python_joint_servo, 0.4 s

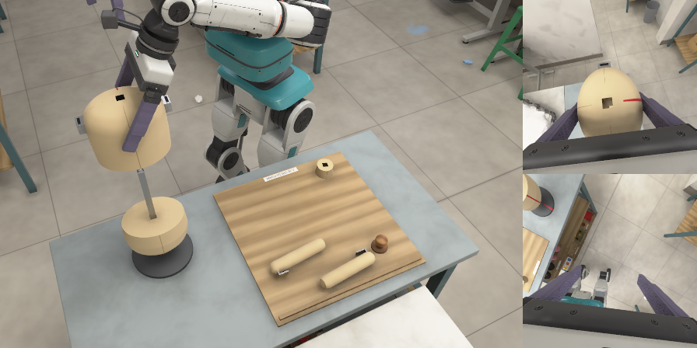R joints 142 31 -113 91 -47 97 -127, 412 -157 428, 0 0 -100, 0 -100 0, 128. L joints 124 37 -103 56 -70 82 -3, 652 291 461, 46 -19 -87, -39 -92 0, 118. Torso joints 379. Base. Camera 946 954 1078, -47 -47 -75, -70 71 0
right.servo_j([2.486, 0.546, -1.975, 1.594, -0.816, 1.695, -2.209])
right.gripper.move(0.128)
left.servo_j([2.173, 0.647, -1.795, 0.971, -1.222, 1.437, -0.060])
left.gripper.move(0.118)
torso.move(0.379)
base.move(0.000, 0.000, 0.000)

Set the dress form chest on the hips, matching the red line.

right.servo_j([2.487, 0.548, -1.975, 1.596, -0.816, 1.695, -2.208])
left.servo_j([2.142, 0.701, -1.804, 1.075, -1.248, 1.376, -0.020])
left.gripper.move(0.108)
